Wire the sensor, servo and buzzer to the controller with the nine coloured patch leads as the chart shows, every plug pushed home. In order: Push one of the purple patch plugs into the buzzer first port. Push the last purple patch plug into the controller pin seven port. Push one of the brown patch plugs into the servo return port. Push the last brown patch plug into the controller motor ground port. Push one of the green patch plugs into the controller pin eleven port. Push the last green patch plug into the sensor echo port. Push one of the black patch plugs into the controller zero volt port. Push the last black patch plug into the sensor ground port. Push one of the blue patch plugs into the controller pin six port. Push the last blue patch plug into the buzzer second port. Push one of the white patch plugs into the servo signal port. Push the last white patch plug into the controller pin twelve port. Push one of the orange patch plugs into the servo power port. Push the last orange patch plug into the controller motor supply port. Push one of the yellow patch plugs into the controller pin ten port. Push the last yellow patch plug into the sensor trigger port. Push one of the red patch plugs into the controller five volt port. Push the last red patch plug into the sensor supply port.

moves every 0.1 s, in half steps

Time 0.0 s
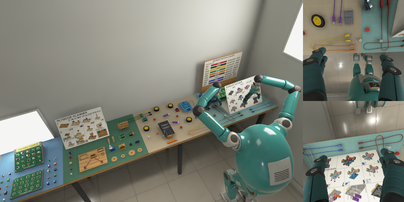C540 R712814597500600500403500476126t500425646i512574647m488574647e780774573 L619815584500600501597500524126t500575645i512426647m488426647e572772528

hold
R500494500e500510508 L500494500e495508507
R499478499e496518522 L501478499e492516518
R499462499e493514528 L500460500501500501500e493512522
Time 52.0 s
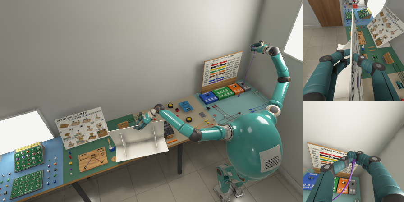C540 R714713659476524594587464532000t500492644i512494640m488510646e767762593 L449769496421561489487500599000t500506644i512489645m488495646e552760461

R509594495
R521606481
R534610463
R548602449
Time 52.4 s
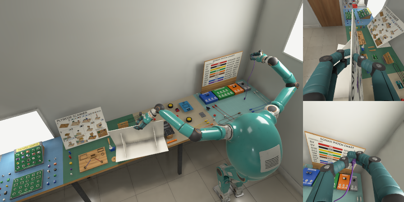C540 R717732656476524594588463532000t500492644i512494640m488510646e784771581 L449769496421561489487500599000t500506644i512489645m488495646e552760461

R554594440496498498500e583494341
R556592436491496484500e559490344
R554588440489492467500e538498369
R546578453490484441500e519500410
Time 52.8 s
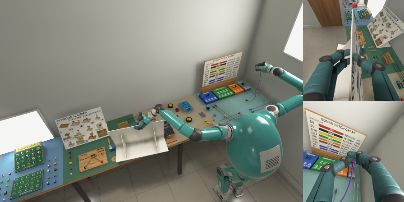C540 R730755641477530592582454535000t500492644i512494640m488510646e798770549 L449769496421561490487500599000t500506644i512489645m488495646e552760461

R536568465491476422500
R522558477492470413500
R515550484493466412500
R509542492493464415500
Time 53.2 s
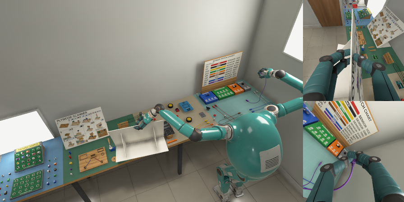C540 R735767636482546587540423550000t500492644i512494640m488510646e799770542 L449769496421560489486500599000t500506644i512489645m488495646e552760461

R507540499491460416500
R508540506490456417500e495500539
R508540512490454420500
R506540519488452422500
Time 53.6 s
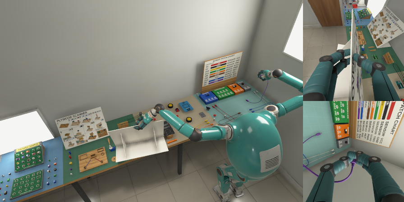C540 R737777636491563577464426556000t500492644i512494640m488510646e797769549 L449769496421561489486500599000t500506644i512489645m488495646e552760461

R507544526487448423500
R507546534487446426500
R509550546485446427500
R511560563479446430500
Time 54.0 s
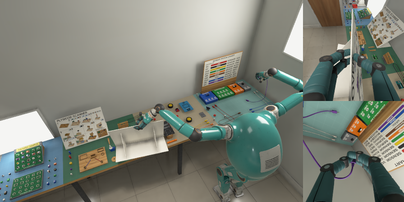C540 R739788643501574568413467537000t500491644i512493640m488510646e794770561 L449769496421561489486500599000t500506644i512489645m488495646e552760461

R513568577478452437500
R512574591480472454500
R512576597484494474500
R511576598489506485500
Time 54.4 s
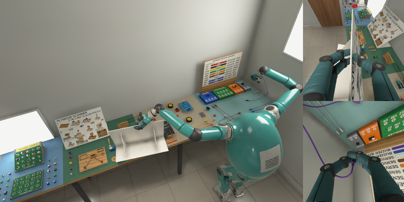C540 R742804661514582556402504518000t500491644i512493640m488510646e787778581 L449769496421561489486500599000t500506644i512489645m488495646e552760461

R512576597493510493500
R511578598496512496500e453538561
R508580595497512497500
R504584588500508497500
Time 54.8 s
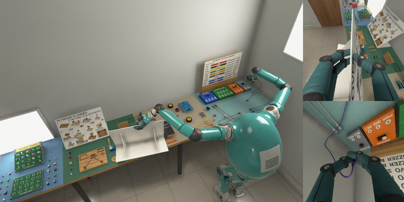C540 R745819680521584550404509525000t500491644i512493640m488510646e777787595 L449769496421561489487500599000t500506644i512489645m488495646e552760461

R502592574501506499500
R500594551
R499584528
R499566511
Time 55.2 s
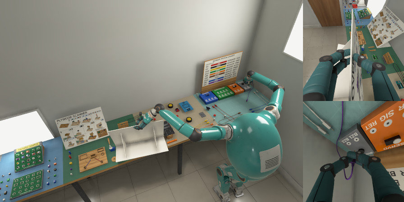C540 R745841694524584549405511528000t500491644i512493640m488510646e770796602 L449769496421561489486500599000t500506644i512489645m488495646e552760461

R499548501
R500524500 Li500519491
hold
hold
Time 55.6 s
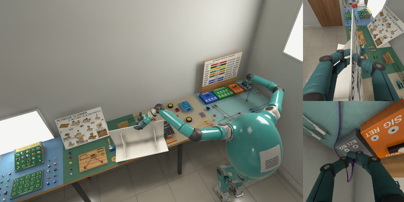C540 R745847694524584550405510528000t500491644i512493640m488510646e770799602 L449769496421561489487500599000t500506644i512489645m488495646e552760461

hold
hold
R499506501495500494500
R496512504489500488500
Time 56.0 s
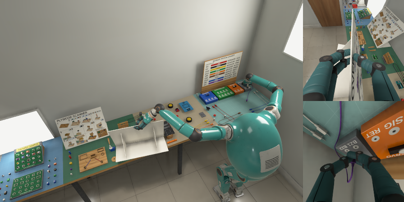C540 R744848694526584547405514527000t500491644i512493640m488510646e769799602 L450769496421560489486500599000t500506644i512489645m488495646e552760461

R493514504488500489500
R497512503492500491500
R500510500496500496500
R500510500499500499500
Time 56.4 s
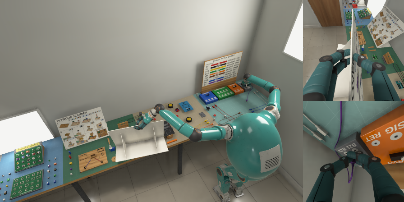C540 R744851695530585543406520527000t500491644i512493640m488510646e764801605 L449769496421561489486500599000t500506644i512489645m488495646e552760461

R501508499
R501506499
R503504500
hold
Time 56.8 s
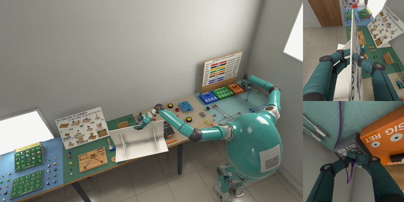C540 R744852695530585543406520527000t500491644i512493640m488510646e764801605 L449769496421561489486500599000t500506644i512489645m488495646e552760461

hold
hold
hold
R503510500
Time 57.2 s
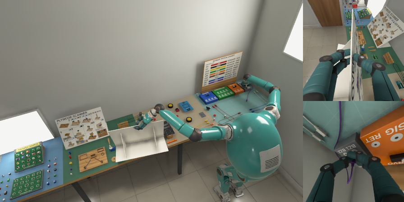C540 R744852695530585543406520527000t500491644i512493640m488510646e764801605 L449769496421561489486500599000t500506644i512489645m488495646e552760461

R503518500
R503524500
R504526499
R504530499
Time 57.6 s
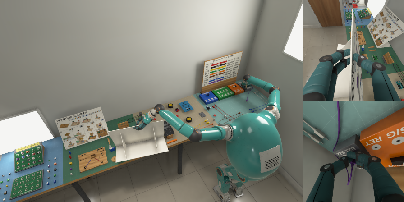C540 R744854694530585544406520527000t500491644i512493640m488510645e764802605 L449769496421561489486500599000t500506644i512489645m488495646e552760461

R506534500t500526485m500468481
R504530502
Rt500529481m500472487
hold
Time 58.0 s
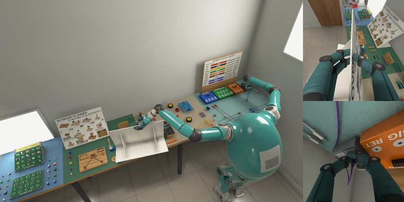C540 R744855694530584544406520527000t500492644i512493640m488511646e765803605 L449769496421561489487500599000t500506644i512489645m488495646e552760461

hold
hold
R501522501
R500516500
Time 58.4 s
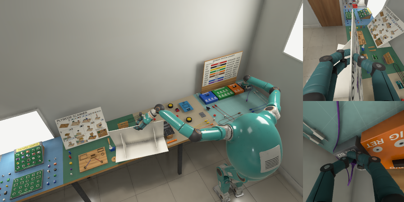C540 R744855694530584544406520527000t500493643i512493640m488512647e765803605 L449769496421561489487500599000t500506644i512489645m488495646e552760461

R500508500
hold
hold
hold
